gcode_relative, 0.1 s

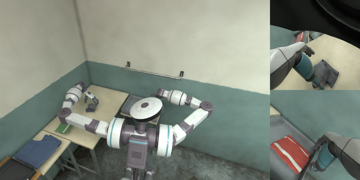R 734 -111 928, -1 0 -100, 100 1 -1, 61, tips 22 17 154, 30 98 155, 6 99 155. L 592 666 904, 1 8 -100, -1 100 8, 119, tips 21 14 152, 30 -129 154, 6 -130 155. Base. Camera -632 -88 2093, 79 14 -59, 18 -98 1

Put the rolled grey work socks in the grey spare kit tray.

T1 G91 G1 X0.0 Y0.0 Z0.0 A0.0 B0.0 C0.0 S61.1
T2 G91 G1 X-0.4 Y0.7 Z-0.6
